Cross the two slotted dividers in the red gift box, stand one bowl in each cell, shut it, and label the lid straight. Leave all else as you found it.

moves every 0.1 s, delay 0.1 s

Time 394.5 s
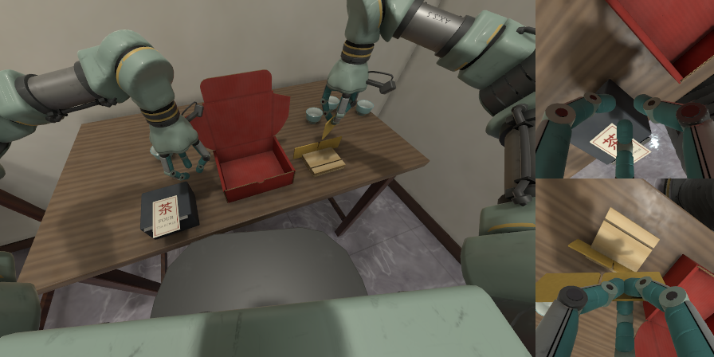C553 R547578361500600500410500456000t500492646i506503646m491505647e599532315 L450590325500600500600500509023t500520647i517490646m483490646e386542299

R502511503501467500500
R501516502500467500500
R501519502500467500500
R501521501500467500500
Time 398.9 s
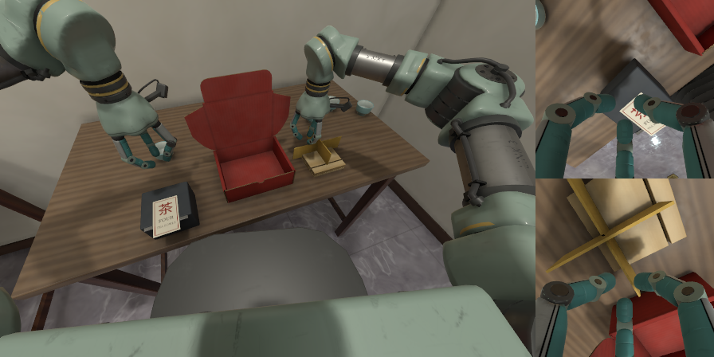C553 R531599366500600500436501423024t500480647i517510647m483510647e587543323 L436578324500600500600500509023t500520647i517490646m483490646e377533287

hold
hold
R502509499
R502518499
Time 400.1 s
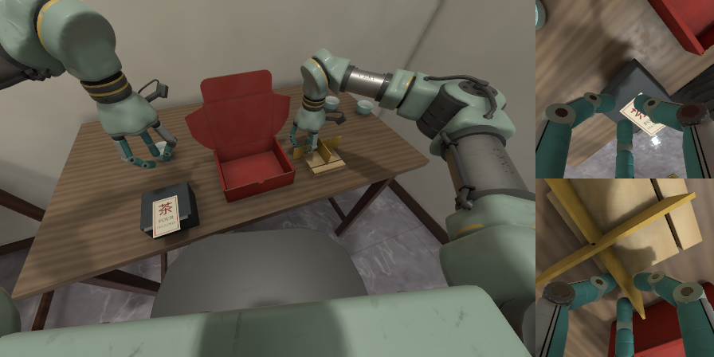C553 R532609366500600500435500424018t500484647i515509647m485509647e588549323 L435578324500600500600500509023t500520647i517490646m483490646e377533287

Rt500506500i495497500m505498500
Rt500506500m505497500
Rt500506500i495497500m505497500
Rt500506500i495497500m505497500
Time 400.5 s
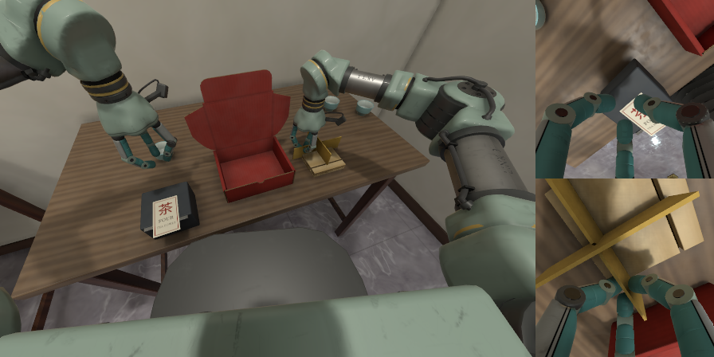C553 R531610366500600500435500424006t500491647i511506647m490506647e587549323 L435578324500600500600500509023t500520647i517490646m483490646e377533287

Rt500500499i499500499m505497499
Rt500502498i497498498
R501496499t500510495i489493493m509495494
R501491499t500517492i480488488m516491489
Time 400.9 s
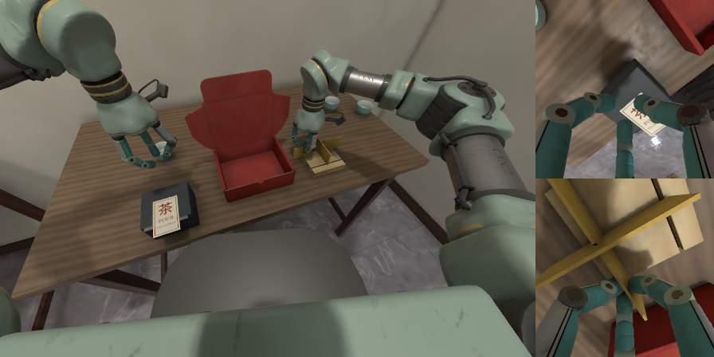C553 R531609366500600500435500424002t500493647i510506647m493504647e587549323 L435578324500600500600500509023t500520647i517490646m483490646e377533287

R501483499t500520489i475485483m522488483
R500477498i476485483
R498471495
R495467490
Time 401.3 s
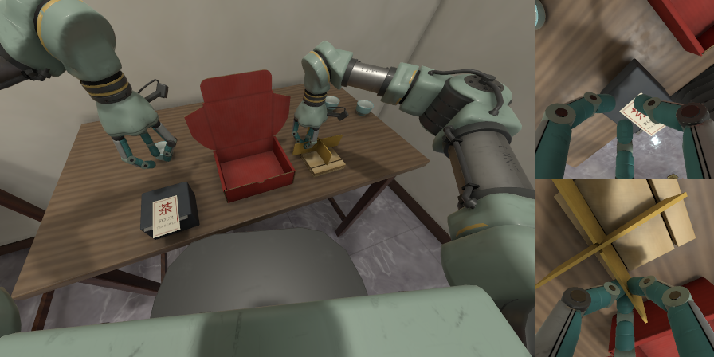C553 R531603366500600500435500424000t500495646i508506647m494504646e587545323 L435578324500600500600500509023t500520647i517490646m483490646e377533287

R488462479
R480459470
R470463466
R461472467
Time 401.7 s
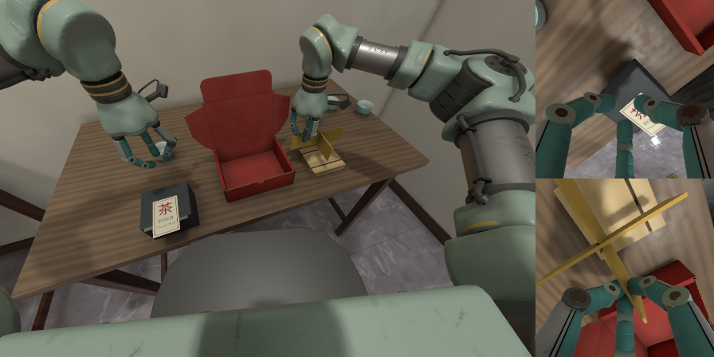C553 R525590358500600500435500424000t500495646i508506647m494504646e586537323 L435578324500600500600500509023t500520647i517490646m483490646e377533287

R453484473e465496511
R449494478
R444501481
R441505483
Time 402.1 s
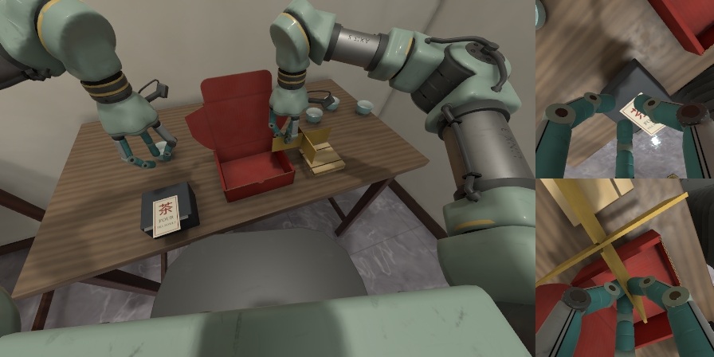C553 R508586350500600500435500424000t500495646i508506647m494504646e574536326 L436578324500600500600500509023t500520647i517490646m483490646e377533287

R439507482
R438507483
R438507483
R441507484
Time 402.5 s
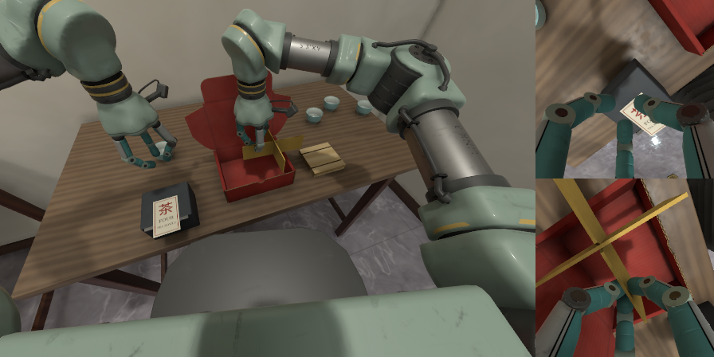C553 R486589344501600500435500424000t500495646i508506647m494504646e554538329 L436578324500600500600500509023t500520647i517490646m483490646e377533287

R460505488
R481502494
hold
hold
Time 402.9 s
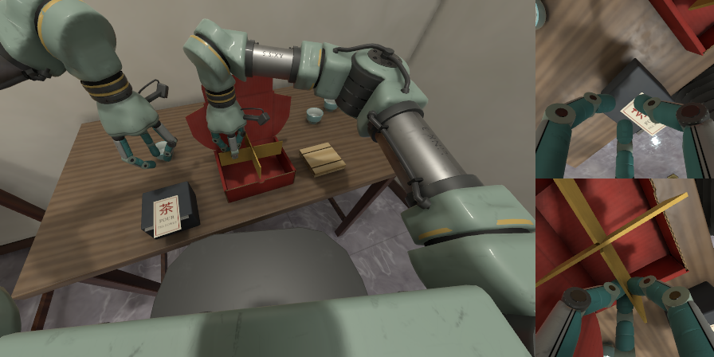C553 R476591342501600500435500424000t500495646i508506647m494504646e545539329 L436578324500600500600500509023t500520647i517490646m483490646e378533288

R502499499
hold
hold
R499504502499499498500
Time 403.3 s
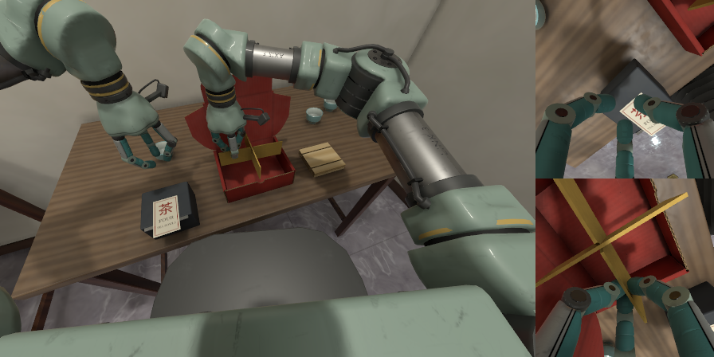C553 R476591342500600500435500424000t500495646i508506647m494504646e545539329 L436578324500600500600500509023t500520647i517490646m483490646e377533287

R499510506499498496500
R499517507499498495500
R499521506
R500524503500499498500
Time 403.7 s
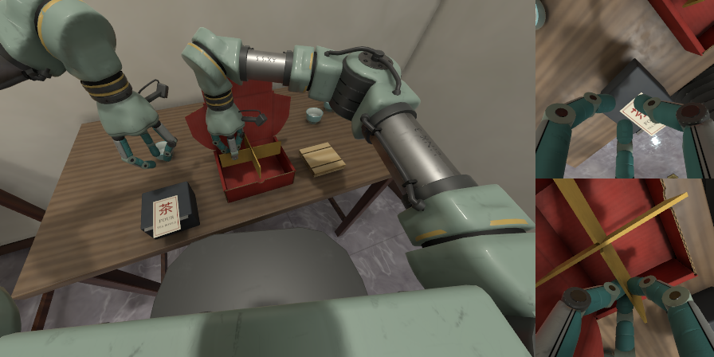C553 R475596344505600499437502423000t500495646i508506647m494504646e541541328 L436578324500600500600500509023t500520647i517490646m483490646e378533287

R500526501
R501527501
R501526501
R501522501
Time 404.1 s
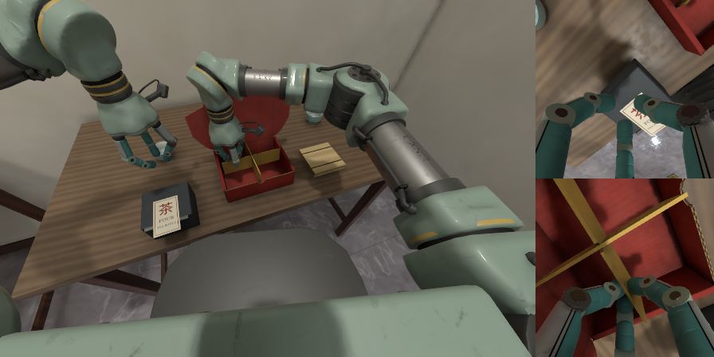C553 R475606345506600499437503422000t500495646i508506647m494504646e540547329 L436578324500600500600500509023t500520647i517490646m483490646e377533287

R501516499
R501510499
R501506499t500513492i482488487m516491488
R501503499t500504498i493496497m506497497
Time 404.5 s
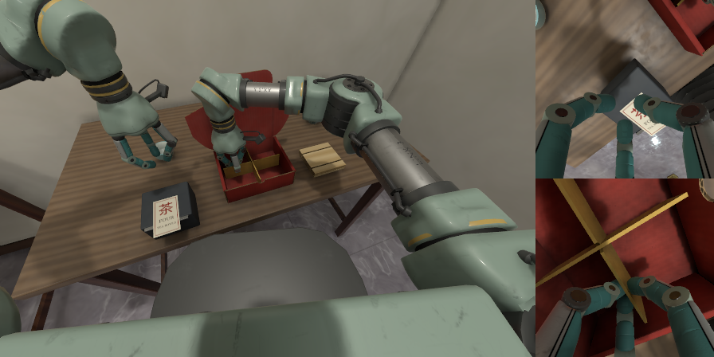C553 R475611345506600499437503422000t500494646i509506647m494504646e540550329 L436578324500600500600500509023t500520647i517490646m483490646e377533287

R501502499t500499500i501500500m499500500
Rt500498500i502501500m498501500
Rt500497500i502501500m498502500
Rt500496500i503502500m497502500
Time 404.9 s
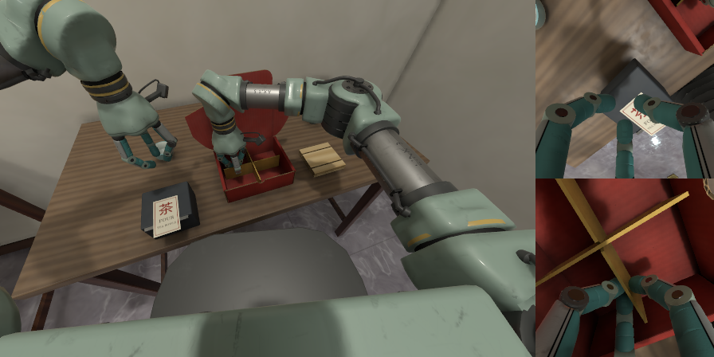C553 R475611345506600499437503422005t500492647i511507648m492505646e540551329 L436578324500600500600500509023t500520647i517490646m483490646e377533288

Rt500491499i506503499m494503500
Rt500493500i504502499m495503500
Ri501500499
hold
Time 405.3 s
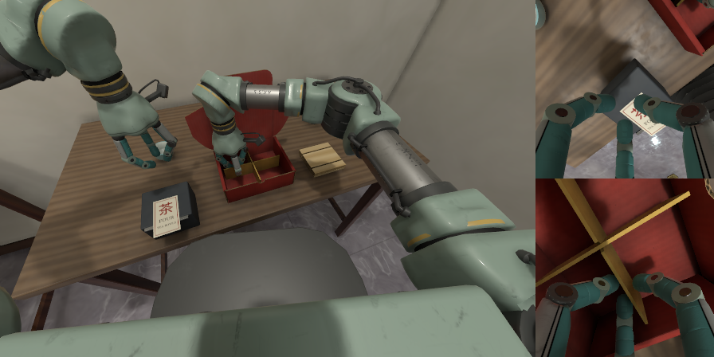C553 R475611345506600499437503422017t500484647i515509646m486508646e540551329 L436578324500600500600500509023t500520647i517490646m483490646e377533287

R502498499i499499500
hold
hold
hold
R501493499
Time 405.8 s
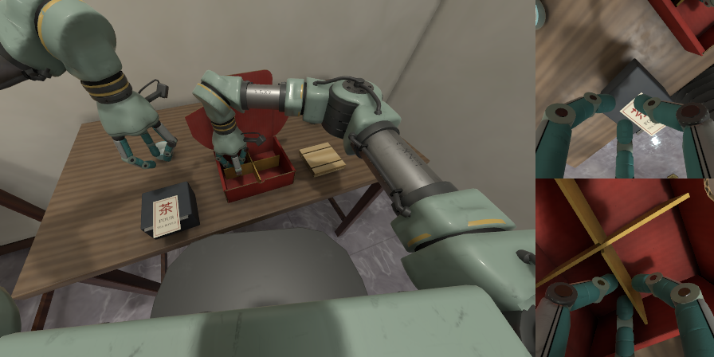C553 R475611345506600499437503422017t500483647i514509647m486508646e540551329 L436578324500600500600500509023t500520647i517490646m483490646e377533287

R501485499
R500470499e498484499
R502459500e497478499
R514458505500502500500e508477500
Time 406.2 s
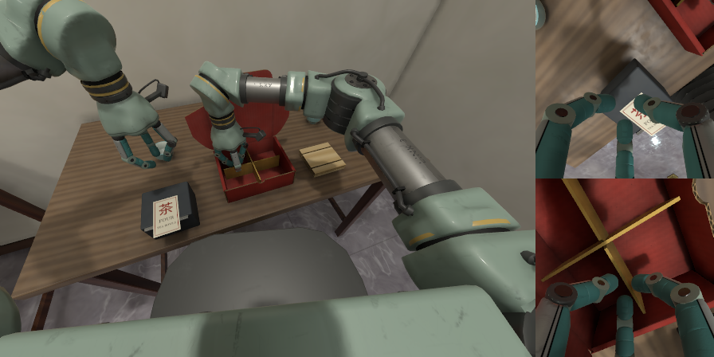C553 R475603345506600499437503422017t500483647i514509647m486508646e540546329 L436578324500600500600500509023t500520647i517490646m483490646e377533287

R530466511501503500500t500497500i503501500m497502500e524478501
R545480517501505499500e536487502
R552490520502505499500e543493501
R557498522502506499500
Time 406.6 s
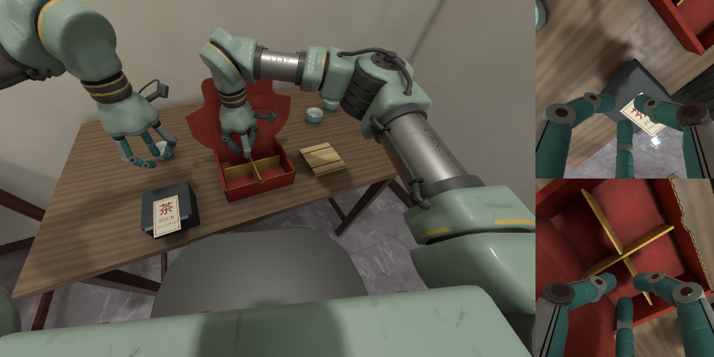C553 R488595350506600500434504425023t500481647i517509646m484510646e551540329 L436578324500600500600500509023t500520647i517490646m483490646e378533288

R559500523503507499500
R561500523503507499500
R562500523503507498500
R562500523503506498500
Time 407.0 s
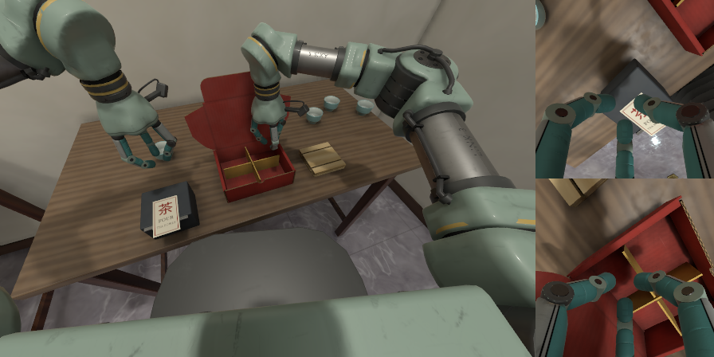C553 R508595359507600503428507431023t500480647i517510647m483510646e568539328 L436578324500600500600500509023t500520647i517490646m483490646e377533287

R562501524503506498500
R562500524503506499500
R562500524503507499500
R558501522503507499500
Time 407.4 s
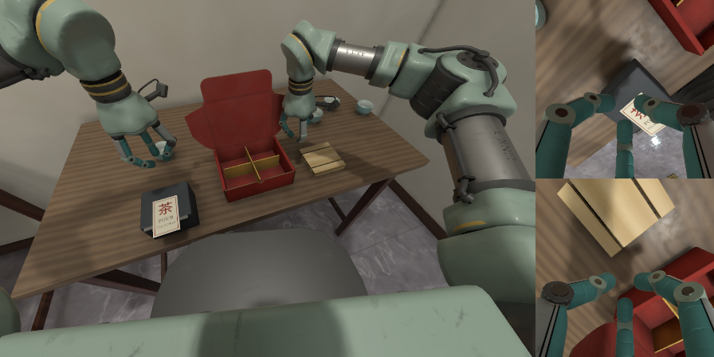C553 R529595367509599505423510437023t500480647i517510647m483510646e582539324 L435578324500600500600500509023t500520647i517490646m483490646e377533287

R553503520503507499500
R547512518502505499500
R541521515501504499500
R527520510501502499500
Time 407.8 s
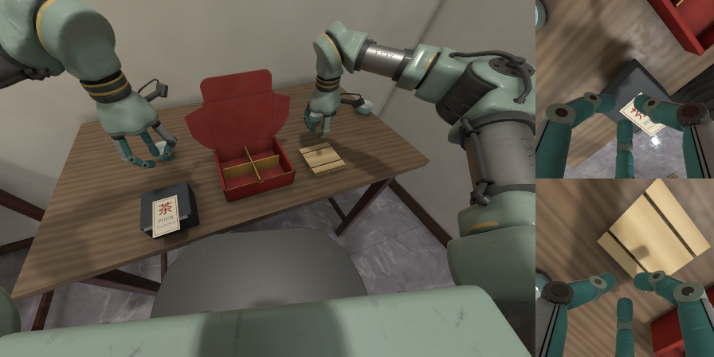C553 R547599374511599507419513443023t500480647i517510647m483510646e591541321 L435577324500600500600500509023t500520647i517490646m483490646e377533287

hold
R503501500
hold
hold
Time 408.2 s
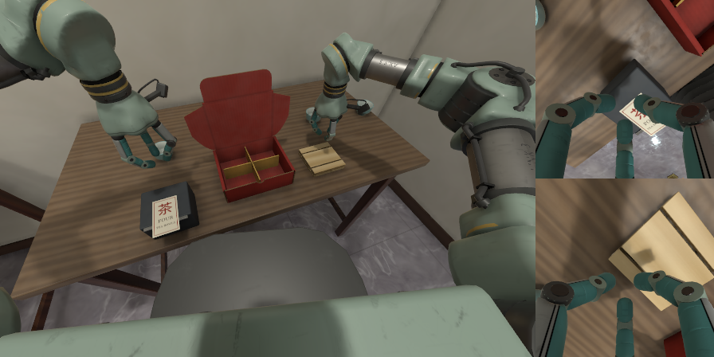C553 R550602375511599507419514443023t500480647i517510647m483510646e593543320 L435578324500600500600500509023t500520647i517490646m483490646e377533287

hold
hold
R499499500
hold
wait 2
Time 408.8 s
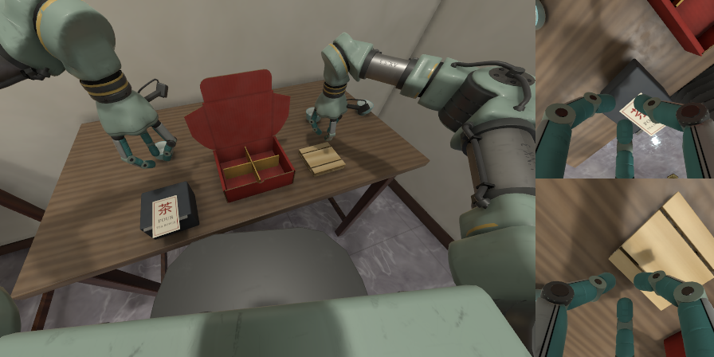C553 R550602376511599508419514443023t500480647i517510647m483510646e593543321 L435578324500600500600500509023t500520647i517490646m483490646e377533287

B500499501
B504493507
B511481517
B519467530
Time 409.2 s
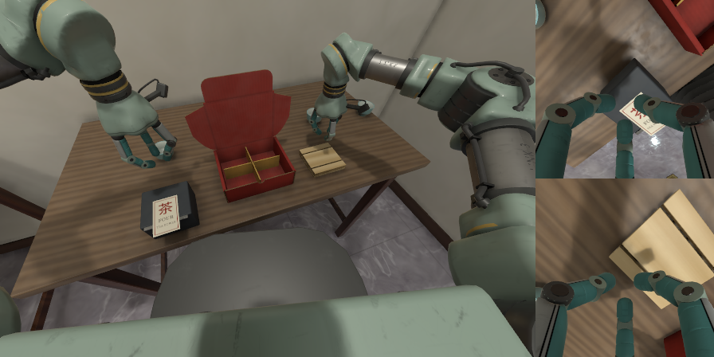C553 R550601376512599508419514444023t500480647i517510647m483510646e594543322 L436577324501600500600499509023t500520647i517490646m483490646e379533289

B525455541
B530448548
B533445551
B532447550
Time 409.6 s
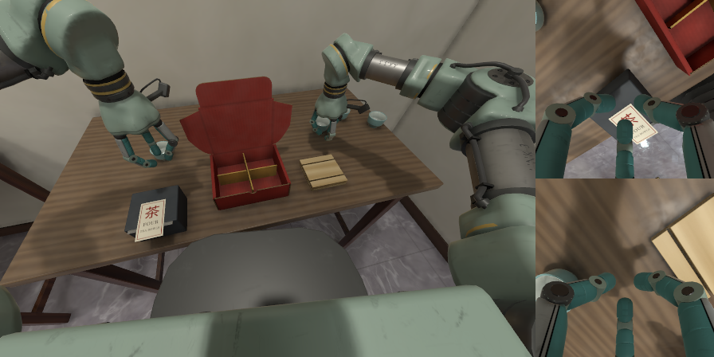C553 R550603376511599507419513444023t500480647i517510647m483510646e592543321 L436577324500600500600500509023t500520647i517490646m483490646e377533288

B528453545
B522462536
B514474524
B506488511
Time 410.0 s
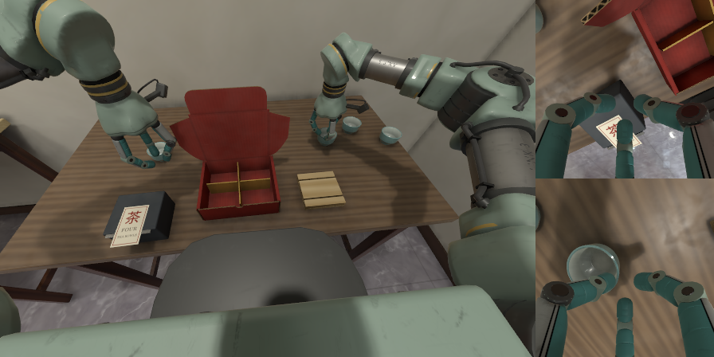C553 R549603375511599507419513443023t500480647i517510647m483510646e591543320 L435577323500600500600500509023t500520647i517490646m483490646e375533286

hold
hold
hold
hold
